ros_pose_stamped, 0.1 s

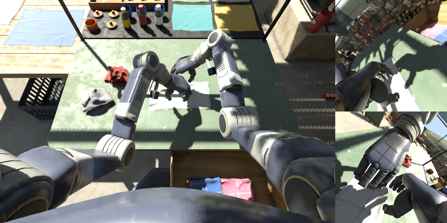R 562 -71 849, 0 0 -100, 0 100 0, 48, tips 15 15 124, 21 78 125, 4 79 125, -12 79 122, -27 80 109. L 465 -42 848, -1 0 -100, 0 100 0, 48, tips 15 -15 124, 21 -79 126, 4 -78 125, -13 -79 122, -28 -80 109. Base. Head 0 64. Camera 96 0 1480, 43 0 -90, 0 -100 0
right_pose: {position: {x: 0.5625, y: -0.0712, z: 0.8487}, orientation: {x: 0.001, y: 1.000, z: 0.002, w: 0.000}}
right_gripper: {position: 0.0479}
right_thumb: {thumb_x: 0.0152, thumb_y: 0.0153, thumb_z: 0.1241}
right_index: {index_x: 0.0210, index_y: 0.0779, index_z: 0.1251}
right_middle: {middle_x: 0.0038, middle_y: 0.0785, middle_z: 0.1252}
right_ring: {ring_x: -0.0124, ring_y: 0.0788, ring_z: 0.1217}
right_little: {little_x: -0.0273, little_y: 0.0805, little_z: 0.1091}
left_pose: {position: {x: 0.4653, y: -0.0420, z: 0.8480}, orientation: {x: 0.002, y: -1.000, z: -0.001, w: 0.003}}
left_gripper: {position: 0.0481}
left_thumb: {thumb_x: 0.0148, thumb_y: -0.0154, thumb_z: 0.1242}
left_index: {index_x: 0.0209, index_y: -0.0786, index_z: 0.1255}
left_middle: {middle_x: 0.0038, middle_y: -0.0783, middle_z: 0.1251}
left_ring: {ring_x: -0.0128, ring_y: -0.0791, ring_z: 0.1215}
left_little: {little_x: -0.0278, little_y: -0.0805, little_z: 0.1091}
base: {forward: 0.0000, left: 0.0000, turn_left: 0.000}
head: {pan: 0.000, tilt: 1.118}

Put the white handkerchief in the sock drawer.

right_pose: {position: {x: 0.5626, y: -0.0594, z: 0.8449}, orientation: {x: 0.001, y: 1.000, z: 0.002, w: 0.001}}
right_gripper: {position: 0.0481}
right_thumb: {thumb_x: 0.0153, thumb_y: 0.0152, thumb_z: 0.1241}
right_index: {index_x: 0.0209, index_y: 0.0778, index_z: 0.1250}
right_middle: {middle_x: 0.0039, middle_y: 0.0786, middle_z: 0.1252}
right_ring: {ring_x: -0.0123, ring_y: 0.0790, ring_z: 0.1218}
right_little: {little_x: -0.0273, little_y: 0.0802, little_z: 0.1089}
left_pose: {position: {x: 0.4654, y: -0.0564, z: 0.8444}, orientation: {x: 0.002, y: -1.000, z: 0.000, w: 0.001}}
left_gripper: {position: 0.0482}
left_thumb: {thumb_x: 0.0149, thumb_y: -0.0152, thumb_z: 0.1242}
left_index: {index_x: 0.0208, index_y: -0.0787, index_z: 0.1255}
left_middle: {middle_x: 0.0038, middle_y: -0.0784, middle_z: 0.1251}
left_ring: {ring_x: -0.0127, ring_y: -0.0792, ring_z: 0.1215}
left_little: {little_x: -0.0277, little_y: -0.0800, little_z: 0.1090}
base: {forward: 0.0001, left: 0.0000, turn_left: 0.000}
head: {pan: 0.000, tilt: 1.117}
